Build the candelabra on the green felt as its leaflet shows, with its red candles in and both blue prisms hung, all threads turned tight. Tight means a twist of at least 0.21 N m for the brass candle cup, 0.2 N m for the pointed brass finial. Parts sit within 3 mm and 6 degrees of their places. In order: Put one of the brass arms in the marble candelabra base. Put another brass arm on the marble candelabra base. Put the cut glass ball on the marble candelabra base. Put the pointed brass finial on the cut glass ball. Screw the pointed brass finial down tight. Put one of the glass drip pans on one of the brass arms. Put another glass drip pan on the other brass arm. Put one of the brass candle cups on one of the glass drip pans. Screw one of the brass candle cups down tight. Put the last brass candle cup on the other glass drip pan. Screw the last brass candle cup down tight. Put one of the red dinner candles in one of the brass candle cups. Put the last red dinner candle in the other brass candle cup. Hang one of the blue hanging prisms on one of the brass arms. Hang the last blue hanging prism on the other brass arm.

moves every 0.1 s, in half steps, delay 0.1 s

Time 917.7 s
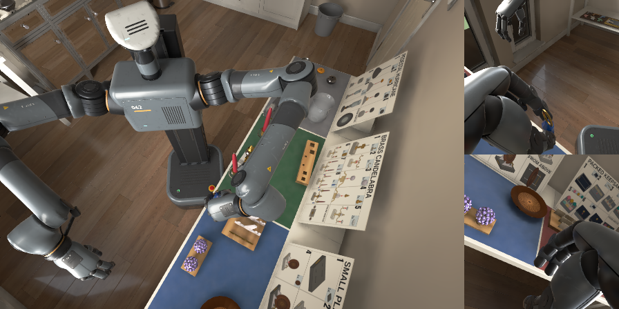C563 R393693255500600501576500435038t517520623i526574625m506574625r487540566e319627339 L484667299484584552587487548003t517468623i525441625m506455564r486457556e542614367

L501516518504538502500
L499526517504536502500
L499536517502536501500e485502470
L499544517502536501500e484504467
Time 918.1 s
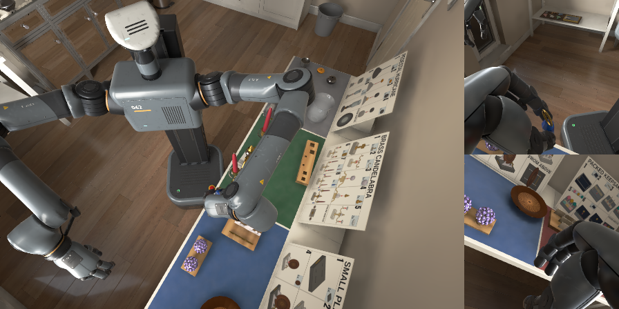C563 R393693255500600501576500435038t517520623i526574625m506574625r487540566e319627339 L485672303499583555597487521003t517468623i525441625m506455564r486457556e539615360

L499550517504536502500e485510465
L499554517504536502500e486514466
L499556517502536501500e486514468
L501556518502538501500e485516470
